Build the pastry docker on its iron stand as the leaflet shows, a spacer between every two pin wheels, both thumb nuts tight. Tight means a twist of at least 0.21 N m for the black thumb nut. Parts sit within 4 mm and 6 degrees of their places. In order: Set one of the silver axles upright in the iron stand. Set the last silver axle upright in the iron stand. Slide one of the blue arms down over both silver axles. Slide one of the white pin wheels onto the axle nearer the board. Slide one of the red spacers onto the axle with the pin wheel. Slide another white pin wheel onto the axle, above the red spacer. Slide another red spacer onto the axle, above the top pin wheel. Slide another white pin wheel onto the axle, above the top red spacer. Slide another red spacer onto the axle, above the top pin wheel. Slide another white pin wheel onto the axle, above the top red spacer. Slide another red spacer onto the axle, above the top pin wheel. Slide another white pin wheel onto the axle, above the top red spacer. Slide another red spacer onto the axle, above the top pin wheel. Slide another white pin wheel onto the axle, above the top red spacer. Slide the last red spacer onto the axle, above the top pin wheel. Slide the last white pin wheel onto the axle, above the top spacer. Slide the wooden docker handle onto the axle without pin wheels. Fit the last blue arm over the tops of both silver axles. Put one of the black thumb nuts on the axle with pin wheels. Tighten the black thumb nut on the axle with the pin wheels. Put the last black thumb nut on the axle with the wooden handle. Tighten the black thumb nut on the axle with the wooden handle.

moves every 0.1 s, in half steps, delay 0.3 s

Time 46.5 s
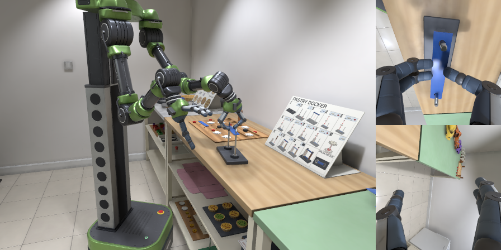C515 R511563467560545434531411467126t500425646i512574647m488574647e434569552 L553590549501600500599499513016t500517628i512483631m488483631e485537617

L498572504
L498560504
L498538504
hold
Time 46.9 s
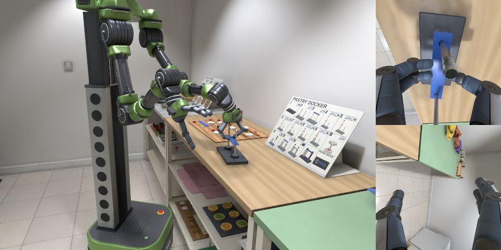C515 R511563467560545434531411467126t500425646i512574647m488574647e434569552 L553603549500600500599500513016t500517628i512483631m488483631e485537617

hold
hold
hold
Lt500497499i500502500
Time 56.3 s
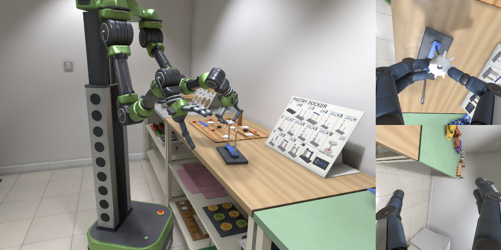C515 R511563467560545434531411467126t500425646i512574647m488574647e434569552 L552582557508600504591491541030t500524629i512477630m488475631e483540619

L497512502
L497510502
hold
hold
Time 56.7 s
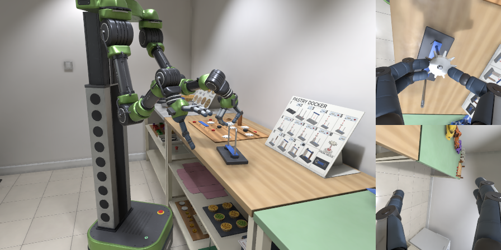C515 R511563467560545434531411467126t500425646i512574647m488574647e434569552 L552584557508600504591491541030t500524629i512477630m488475631e483540619

hold
hold
L501520504496500508500
L503542508492500516500
L503566508492500516500
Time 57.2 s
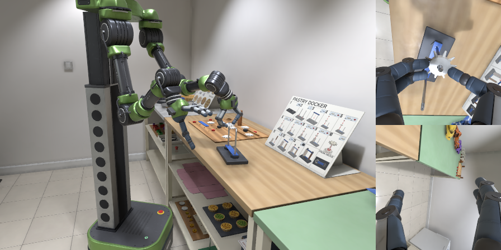C515 R511563467560545434531411467126t500425646i512574647m488574647e434569552 L552584557508600504591491541030t500524629i512477630m488475631e483541619

L502578506
L498578504
L497568502
L497544502t500498500i500503499m500504498
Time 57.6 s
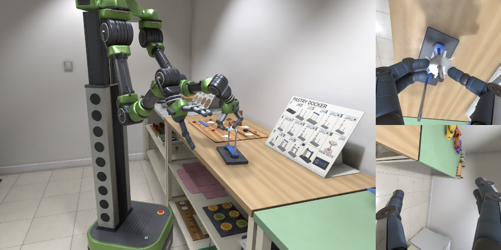C515 R511563467560545434531411467126t500425646i512574647m488574647e434569552 L552594558500600500591500541030t500524629i512477630m488475631e485540620

hold
hold
hold
Lt500496499
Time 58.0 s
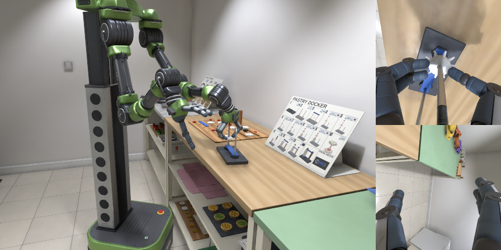C515 R511563467560545434531411467126t500425646i512574647m488574647e434569552 L552602558500600500591500541030t500524629i512478630m488476630e485540620

hold
Lt500498499i500501499m500502499
L500496503t500501500i500501500m500501500
L500482503t500502500i500498500m500498500
L500458503t500503500i500497500m500497500
L500426503t500504500i500495500m500495500
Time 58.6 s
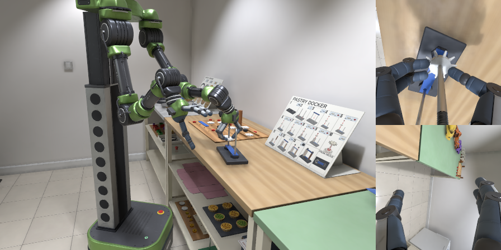C515 R511563467560545434531411467126t500425646i512574647m488574647e434569552 L552602558500600500591500541031t500525630i512478630m488476630e485540620

L497398502i500495500m500497500
L497378507i500496500m500498500
L497370517t500501500
L497394547501498502500
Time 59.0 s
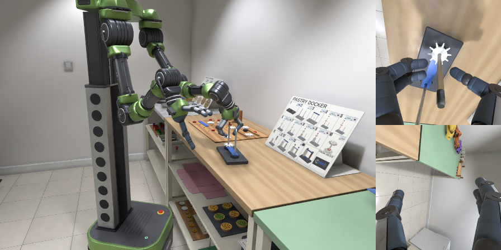C515 R511563467560545434531411467126t500425646i512574647m488574647e434569552 L552591558500600499591500541040t500529630i512473631m488472630e485541620

L493438586501496502500
L490484623501494502500
L488514644501492502500
L488526651500492500500
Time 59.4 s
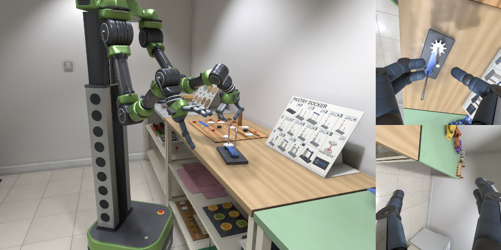C515 R511563467560545435531411467126t500425646i512574647m488574647e434569552 L552576563500600499591500542041t500530630i512471631m488471630e485542622

L489530653500492500500
L489530653500492500500
L488530651501492502500
L488530651501492502500
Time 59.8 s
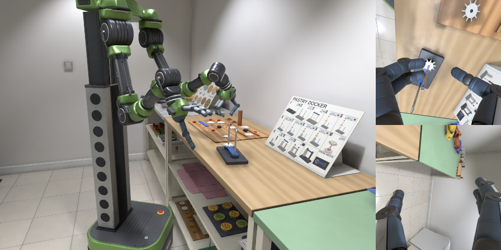C515 R511563467560545434531411467126t500425646i512574647m488574647e434569552 L551579588500600499589500546041t500530630i512471631m488471630e480555637

L488530651501492502500
L490530650501492502500
L490530650503492500500
L490530650502492499500
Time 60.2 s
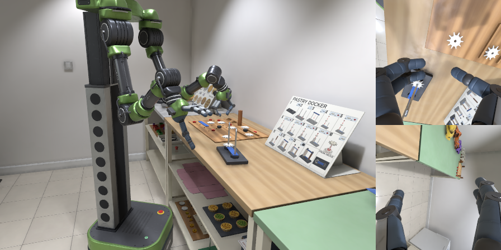C515 R511563467560545435531411467126t500425646i512574647m488574647e434569552 L549584609500600499587501549041t500530630i512471631m488471630e474563651

L488530651502492499500
L488530651500492500500
L488530651500492500500
L490530650500494500500
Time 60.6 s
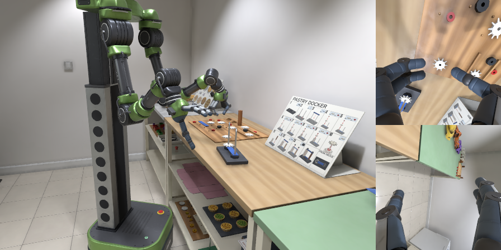C515 R511563467560545435531411467126t500425646i512574647m488574647e434569552 L548588632500600499585501553041t500530630i512471631m488471630e465568664

L490530650500492500500
L490530650503492500500
L487530650503492500500
L487530650502492499500
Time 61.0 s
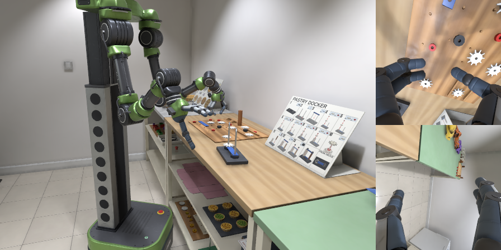C515 R511563467560545434531411467126t500425646i512574647m488574647e434569552 L546594659499600498582502557041t500530630i512471631m488471630e457571672

L487530650500492500500
L489530649500492500500
L490530650500492500500
L490530647502492499500
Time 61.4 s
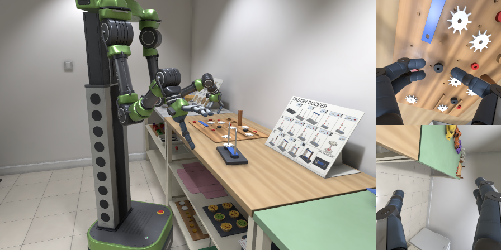C515 R511563467560545434531411467126t500425646i512574647m488574647e434569552 L545598679499600499580502560041t500530630i512471631m488471630e451572676

L488530644502492499500
L490532626
L491534597502496499500
L495530565
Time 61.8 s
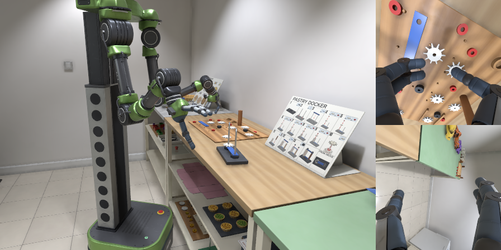C515 R511563467560545434531411467126t500425646i512574647m488574647e434569552 L544603702499600498578502563041t500530630i512471631m488471630e449572678

L496520535
hold
hold
hold
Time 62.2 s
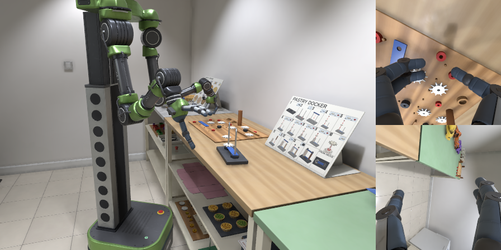C515 R511563467560545434531411467126t500425646i512574647m488574647e434569552 L543608716499600498576502564041t500530630i512471631m488471630e450572679

hold
hold
hold
L499500498
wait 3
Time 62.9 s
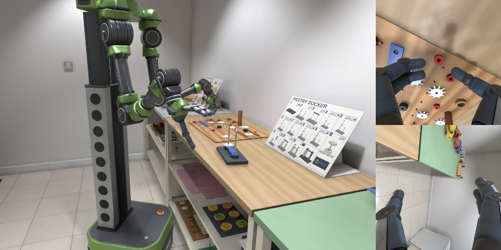C515 R511563467560545434531411467126t500425646i512574647m488574647e434569552 L543608716499600499576501564041t500530630i512471631m488471630e450572679

hold
L498516501t500495500i500505500m500505500
L498532504
L498542504t500495500i500505500m500505500
L499542506t500498499i500501500m500501500
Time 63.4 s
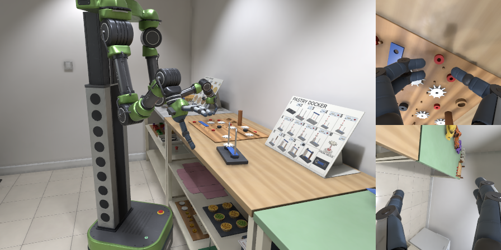C515 R511563467560545434531411467126t500425646i512574647m488574647e434569552 L543610715499600499576501564037t500527630i512473631m488473630e450572679

L500538503t500499500
L498532501i500501500m500501500
L498522501
hold
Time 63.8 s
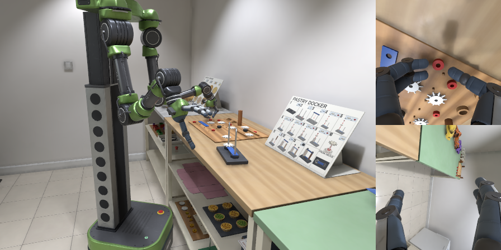C515 R511563467560545434531411467126t500425646i512574647m488574647e434569552 L543616716499600499576502564031t500524629i512476631m488476630e449572679

hold
hold
hold
Lt500496500i500505500m500505500
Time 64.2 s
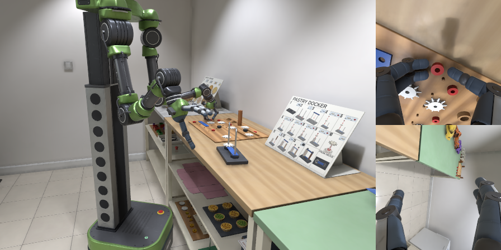C515 R511563467560545434531411467126t500425646i512574647m488574647e434569552 L543618716500600499576501564029t500524629i512477630m488477630e448572679

hold
Lt500496501i500505500m500505500
Lt500496501i500505500m500505500
Lt500496501i500505500m500505500
Lt500496501i500505500m500505500
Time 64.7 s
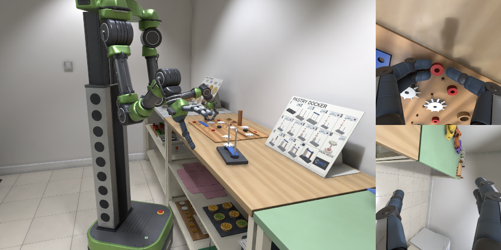C515 R511563467560545434531411467126t500425646i512574647m488574647e434569552 L543618716500600499576501564020t500520629i512482630m488482630e448572679

Lt500496500i500505500m500505500
Lt500501500i500499500m500502500
Lt500499499i500501499m500501499
Lt500496498i500503498m500502498
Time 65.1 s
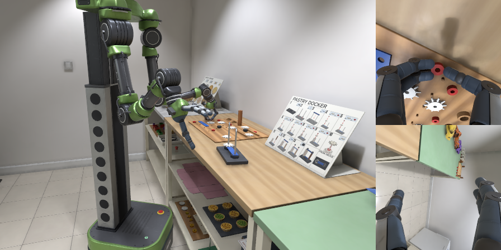C515 R511563467560545434531411467126t500425646i512574647m488574647e434569552 L543618716500600499576501564013t500517629i512486631m488487631e448572679

L497496500
L497486500
L497466492t500497499
L500444480
L502436452500502500500
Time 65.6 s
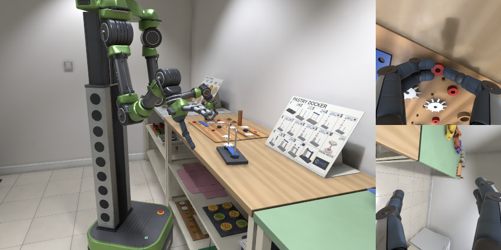C515 R511563467560545434531411467126t500425646i512574647m488574647e434569552 L543617716499600499576501564012t500516628i512486631m488487630e448572679

L504442413500504500500
L505454383500506500500
L505464363500506500500
L508466357500508500500
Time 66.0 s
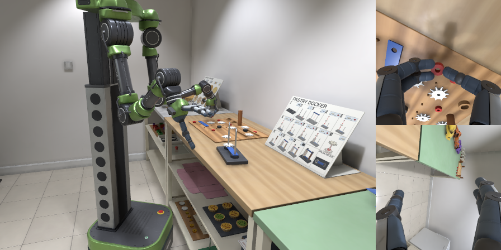C515 R511563467560545434531411467126t500425646i512574647m488574647e434569552 L544608708499600499577501564012t500516628i512486631m488487630e448572678

L506468355500508500500
L508468354500508500500
L506468355499508498500
L506468355499508498500
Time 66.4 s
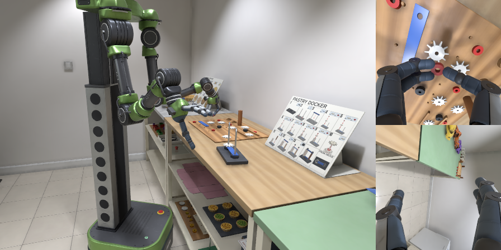C515 R511563467560545434531411467126t500425646i512574647m488574647e434569552 L545603685499600500580500560012t500516628i512486631m488487630e448572677

L506468355
L506468355499506498500
L508466354499508498500
L505468353
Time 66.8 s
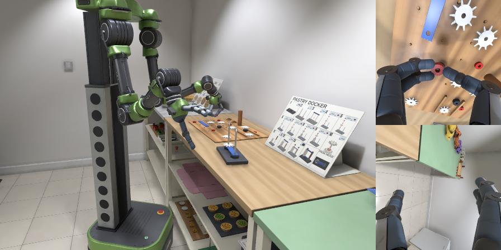C515 R511563467560545434531411467126t500425646i512574647m488574647e434569552 L546598662500600501582499557012t500516628i512486631m488487630e452572675

L505468353500508500500
L506468355500508500500
L506466355500508500500
L506466355497508500500
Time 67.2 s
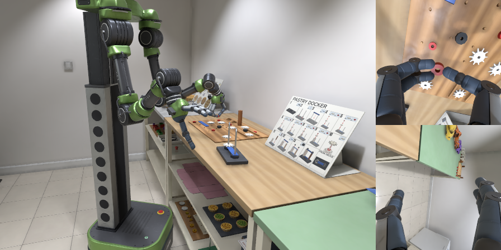C515 R511563467560545434531411467126t500425646i512574647m488574647e434569552 L547594642501600501584499554012t500516628i512486631m488487630e460570668

L506466355499508498500
L506468355499508498500
L506468355500508500500
L506466355499508498500
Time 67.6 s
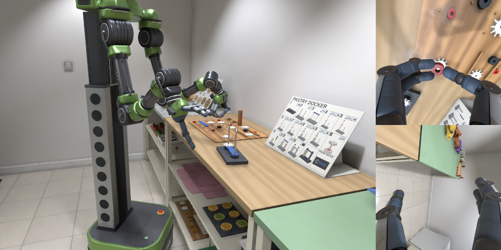C515 R511563467560545434531411467126t500425646i512574647m488574647e434569552 L549588616502600501586498550012t500516628i512486631m488487630e469566657

L506466355499508498500
L506466355499508498500
L506466358499508498500
L507466359
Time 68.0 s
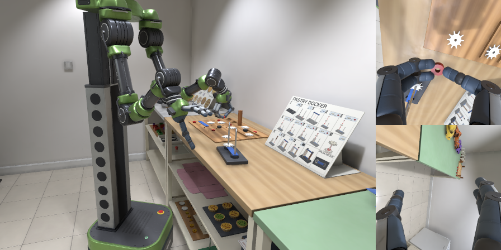C515 R511563467560545434531411467126t500425646i512574647m488574647e434569552 L550584595502600502588497547012t500516628i512486631m488487630e476559644

L505468363499506498500
L504476379499506498500
L503490404499506498500
L502502437
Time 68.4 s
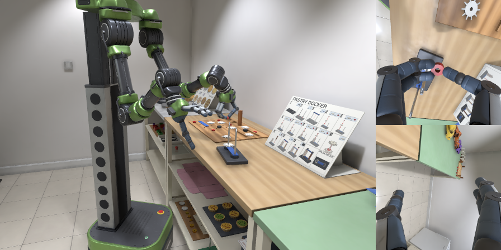C515 R511563467560545434531411467126t500425646i512574647m488574647e434569552 L552579573503600502590497544012t500516628i512486631m488487630e482549629

L501504467
hold
hold
hold
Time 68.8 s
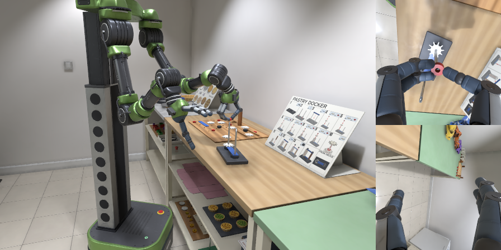C515 R511563467560545434531411467126t500425646i512574647m488574647e434569552 L552579560503600502591496542012t500516628i512486631m488487630e484540620

Lt500498500i500504498
hold
hold
L498498504
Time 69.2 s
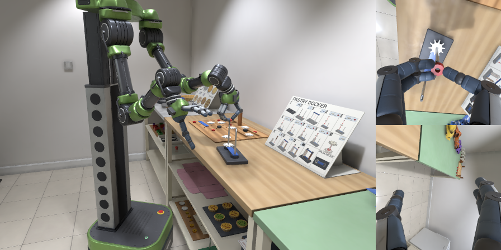C515 R511563467560545434531411467126t500425646i512574647m488574647e434569552 L552579559503600502591496541012t500516629i512486631m488487630e484540620

hold
hold
L498498504
hold
hold
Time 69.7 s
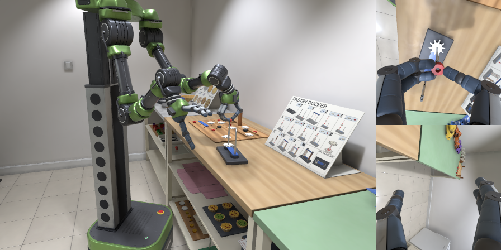C515 R511563467560545434531411467126t500425646i512574647m488574647e434569552 L552579559503600501591496541013t500516629i512486630m488487630e484540620

L498500504
L498504501
L498508501
L498508501
L497508502
L497510502
L497510502
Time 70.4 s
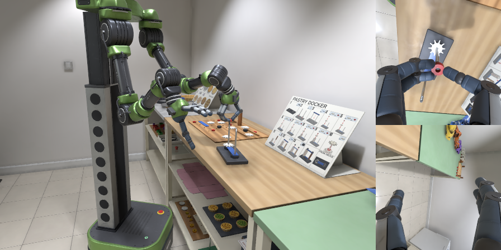C515 R511563467560545434531411467126t500425646i512574647m488574647e434569552 L552579559503600501591496541013t500516629i512486630m488487630e484540620

L497512502
L495512504
L495512504
L497512502
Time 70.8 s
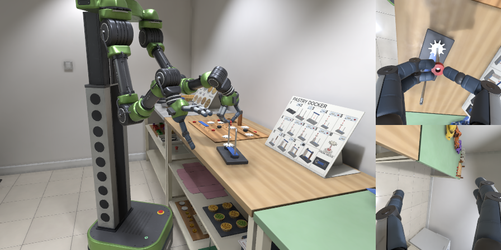C515 R511563467560545434531411467126t500425646i512574647m488574647e434569552 L552581559503600501591496541013t500516629i512486630m488487630e484541620

L497512502
L498510501
hold
hold
